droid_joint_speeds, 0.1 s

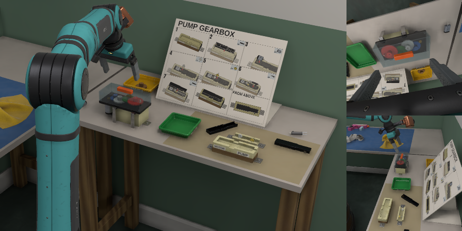R joints -29 7 93 -9 60 25, 722 334 179, 35 4 -93, -12 99 0, 105. Camera -618 -743 986, 73 47 -49, 56 -83 3

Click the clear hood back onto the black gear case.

[-0.04, -0.11, -0.01, -0.01, 0.13, 0.02, 0.00]
